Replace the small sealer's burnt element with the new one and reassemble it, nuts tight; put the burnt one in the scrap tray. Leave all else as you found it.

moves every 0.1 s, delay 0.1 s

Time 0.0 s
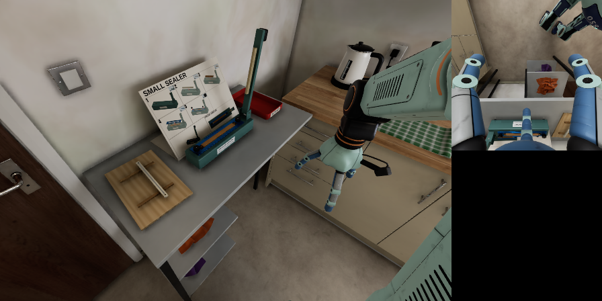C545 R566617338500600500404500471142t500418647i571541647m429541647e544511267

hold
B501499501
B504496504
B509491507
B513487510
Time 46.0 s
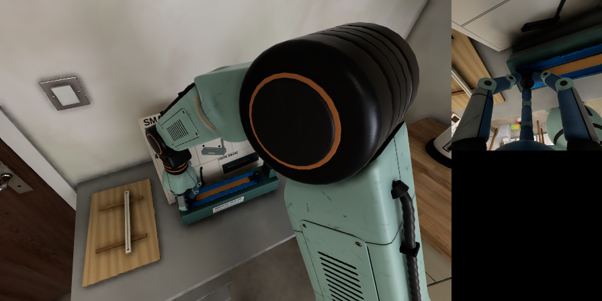C545 R467638339500600500589500454023t500481647i518509647m483510647e516523289

R500500500500478500500t500502499i495499498m502499499
R500500499500457500500t500504497i490496496m506496497
R500500499500448500500t500508496i487493494m510494494
R500500499500446500500t500509496i487491494m512495494
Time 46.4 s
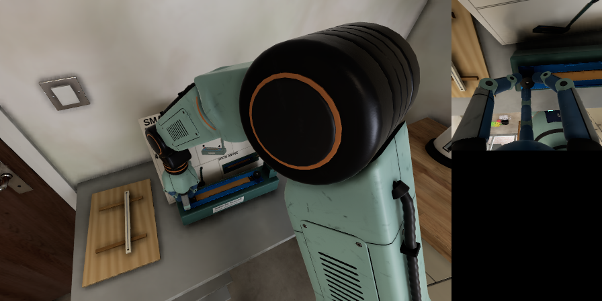C545 R467638338500600500600500492021t500483646i516510647m483508647e516523289

R500500499500446500500m512497494
R500499500500447500500i489491494
R500499500500447500500m512498495
R500500500500447500500i489490494
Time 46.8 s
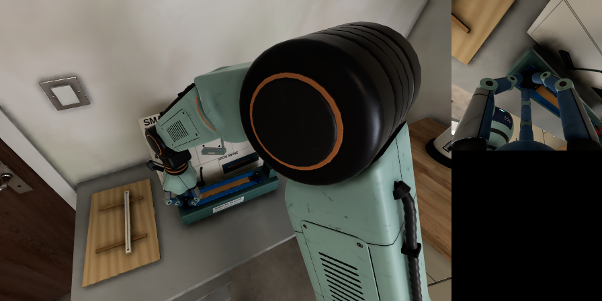C545 R467638338500600500574500567020t500483646i516510647m483508646e516523289

R500500500499445500500
R500499500499446500500
R500499500500446500500
R500500500500446500500m513498495
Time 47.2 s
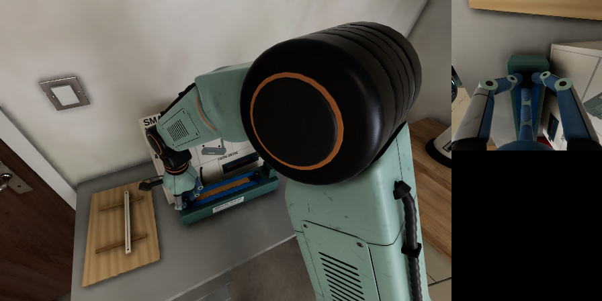C545 R467638338500600500500500600020t500483646i516509647m483508646e516523289

R500500500500447500500
R500499500500446500500
R500499500500446500500
R500500500500446500500
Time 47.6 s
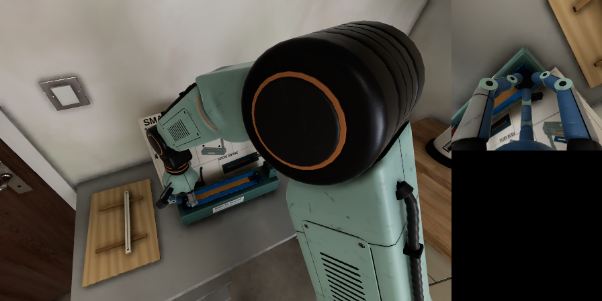C545 R468638338500600500427500568020t500483646i516509647m484509646e516523289

R499500500500447500500
R499500500500447499500
R499500500500446499500
R500500500500446500500
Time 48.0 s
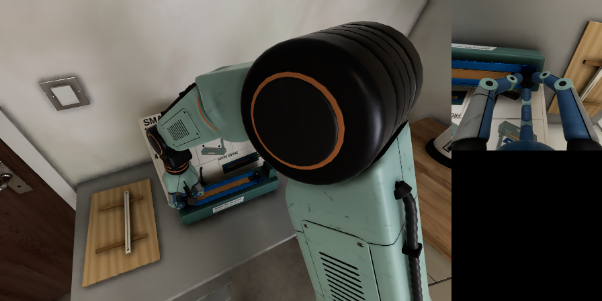C545 R467638339500600500400500493020t500483646i516509647m484509646e516523289

R500500500500446500500
R500500500500446500500m513499494
R499500499500446500500
R500500499500446500500
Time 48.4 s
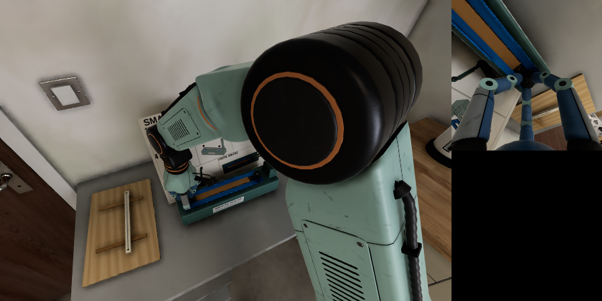C545 R467638339500600500437500422020t500483646i516508647m484509646e516523289

R500499499500446500500
R500499500500446500500
R500500500500446500500
R500500499500451500500
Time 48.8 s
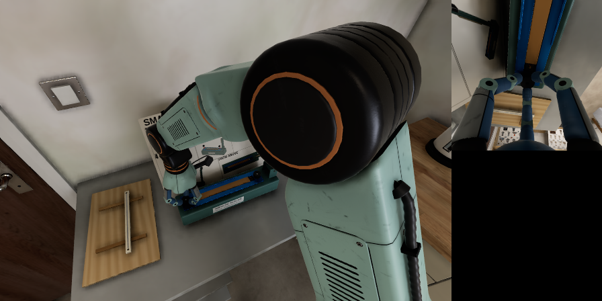C545 R467638339500600500515500401020t500483646i517508647m485510646e516523289

R500500499500470500500m511497495
R500500500500490500500
R500500500500498500500t500507497i489494494m509498496
Rt500505497i490495495m508498497
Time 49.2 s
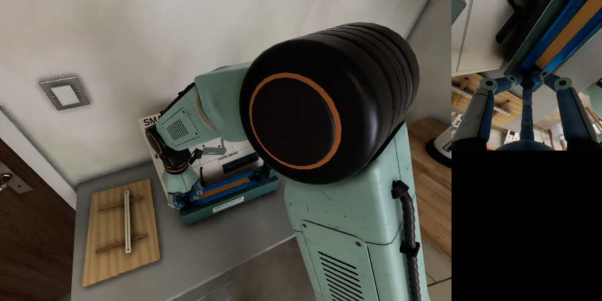C545 R467638339500600500550500414020t500483646i517507647m485510646e516523289

Rt500504498i493496497m506499498
Rt500501499i497498499m502500499
Rt500499500i501500500m499500500
Rt500497500i502501500m497502500
Rt500495500i504502500m496503500
Rt500496500
R500499500i503502500m499500500
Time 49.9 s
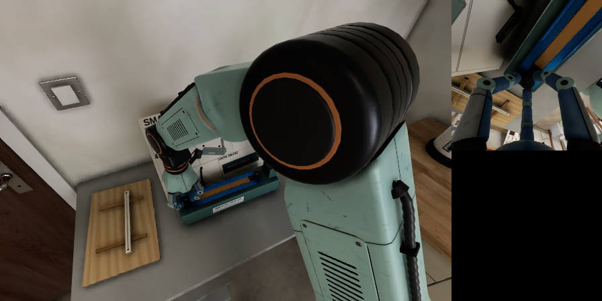C545 R467638339500600500550500414026t500479646i520509647m482511646e516523289

Rt500499500i501502499m499500500
R500500500500504500500i499501499
R500501500500523500500
R501501500500543500500i499501500
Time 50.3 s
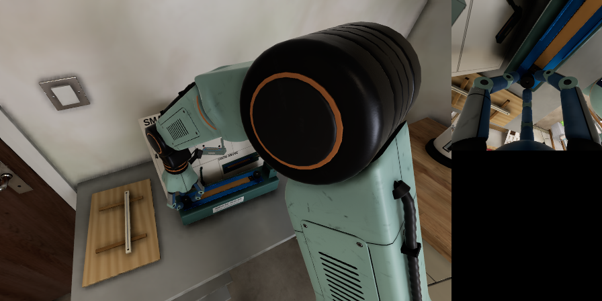C545 R467638339500600500548500412031t500477646i522511647m480512646e516523289

R501501500500552500500
R500500500500554500500
R500500500500553500500
R500500500500554500500
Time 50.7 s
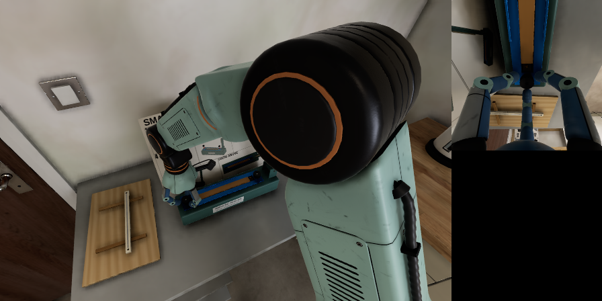C545 R467638339500600500478500403031t500477646i521512647m480512646e516523289

R501500500500553500500
R501500500500553500500
R500500500500553500500
R500500499500555500500
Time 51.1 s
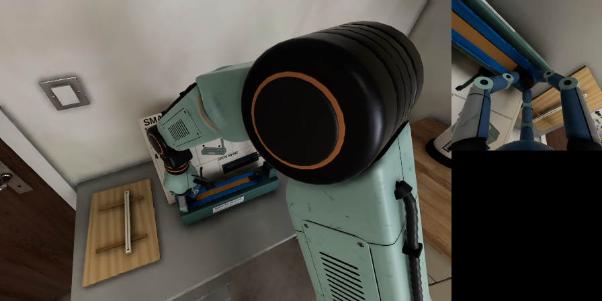C545 R468638339500600500414500449031t500477646i521512647m480512646e516523289

R500500499500553500500
R500500500500553500500
R500500500500554500500
R499500500500553500500
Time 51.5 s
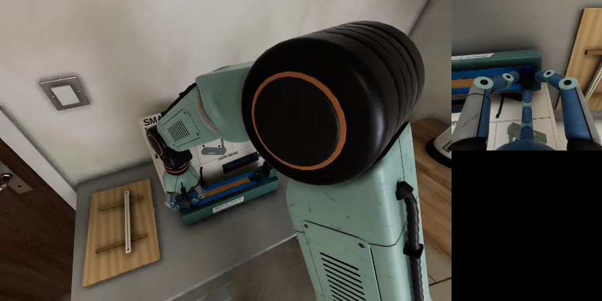C545 R468638338500600500405500530031t500477646i521512647m480512646e516523289

R499500499500554500500
R500500499500553500500
R500500500500553500500
R500500500500554501500
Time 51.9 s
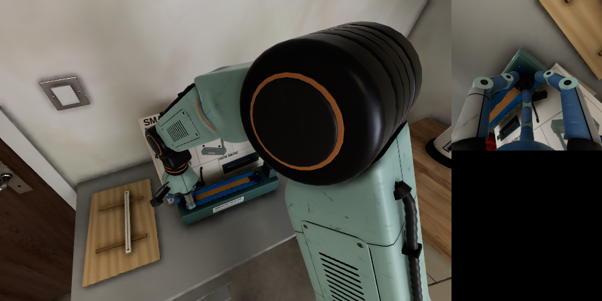C545 R467638338500600500456500590031t500477646i521512647m480512646e516523289

R500500500500554501500
R500500500500554500500
R499500500500554500500
R499500501500554500500
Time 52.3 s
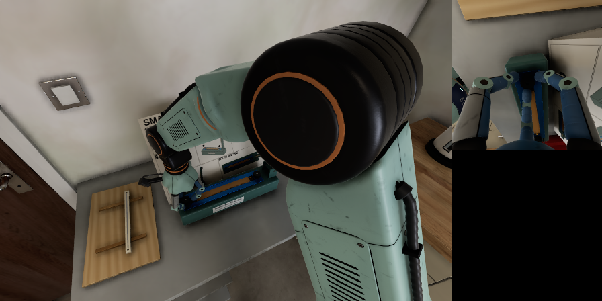C545 R467638338500600500536500593031t500477646i521512647m480512646e516523289

R500500501500554500500
R500500500500554500500
R500500500500553500500
R500500500500554500500t500504500i496497500m503497500
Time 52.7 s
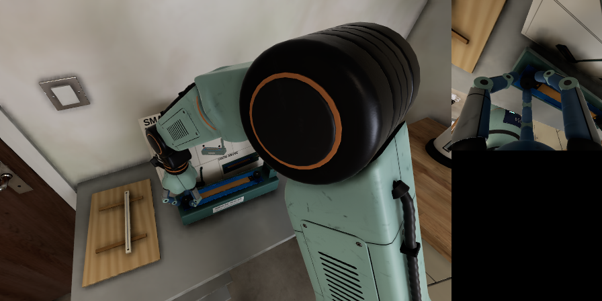C545 R467638338500600500593500537031t500477646i521512647m480512646e516523289

R500500500500553500500
R500500500500549500500t500504500i495497500m503498500
R500500500500530499500t500504500i495498500m504498500
R500500500500507499500t500504500i499500499
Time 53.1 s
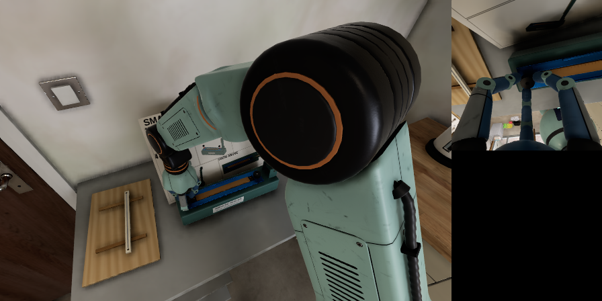C545 R467638339499600500591500459024t500481646i518510647m482510646e516523289

R500500500500479500500t500501500i497500499m500499500
R500500499500457500500t500503498i493497497m504497498
R500500499500447500500t500506497i489494495m509496496
R500500500500446500500t500508496i488491494m512495494
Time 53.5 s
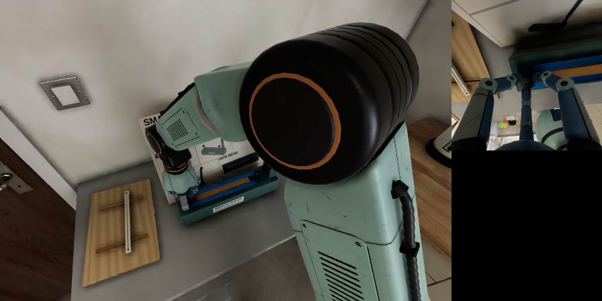C545 R467638338500600500598500482022t500482647i517510647m483509647e516523289

R500500500500447500500m511496495
R500500499500446500500i490491494
R500500499500446500500m511497495
R500500500499447500500i490490494
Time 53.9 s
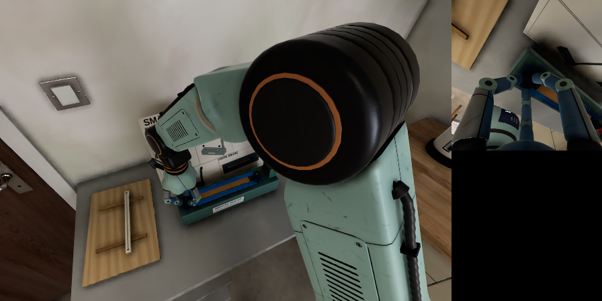C545 R467638338500600500579499561019t500483646i515510647m484508646e516523289

R500499500499447500500
R500499500500446500500
R500500499500445500500
R500500499499446500500
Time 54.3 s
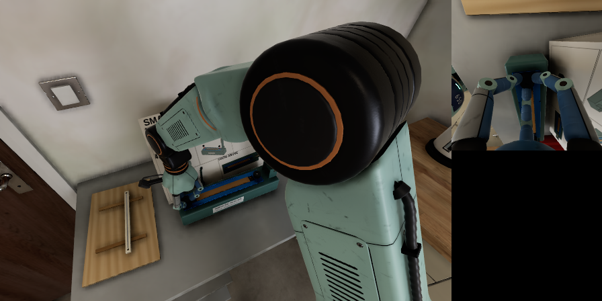C545 R467638338500600500510500599019t500483646i516509647m485509646e516523289

R500500500499446500500
R500500500500447500500
R500499499500447500500
R500499499500446500500
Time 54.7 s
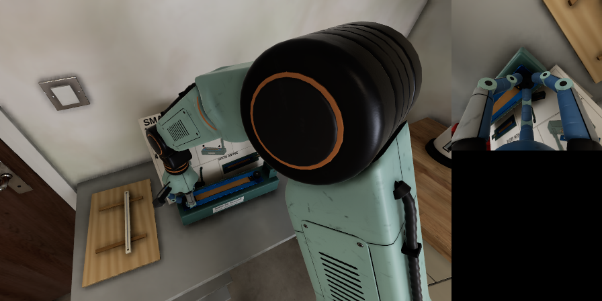C545 R467638338500600500434500575019t500483646i516509647m485509646e516523289

R500500500500445500500i491490494
R500500500500446500500
R500500500500447499500
R500499500500447499500
